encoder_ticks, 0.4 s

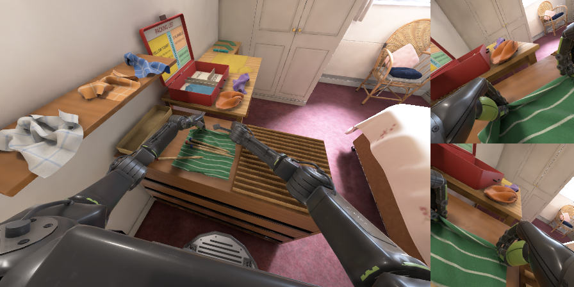R joints 57 0 -72 51 10 -48 77, 662 45 722, 23 18 -96, 97 -10 22, 0, tips 16 45 122, 22 56 125, 4 54 124, -13 52 122, -28 53 110. L joints 43 23 -34 55 47 -35 3, 689 215 718, 23 -24 -94, -96 10 -26, 0, tips 13 -40 125, 21 -50 125, 4 -50 126, -13 -47 122, -28 -49 109. Torso joints 349. Base. Head 12 50. Camera 99 17 1313, 63 13 -77, 21 -98 0
2695,2049,1228,2629,2160,1498,2924,0,16,45,122,22,56,125,4,54,124,-13,52,122,-28,53,110,2540,2309,1661,2679,2588,1655,2084,0,13,-40,125,21,-50,125,4,-50,126,-13,-47,122,-28,-49,109,349,0,0,2048,2184,2617

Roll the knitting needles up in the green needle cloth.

2695,2048,1229,2623,2159,1501,2923,0,17,57,116,21,46,121,5,53,123,-13,52,122,-28,53,110,2542,2309,1661,2673,2591,1659,2079,0,16,-50,121,21,-49,125,4,-50,124,-13,-52,122,-29,-54,110,349,0,0,2048,2182,2617
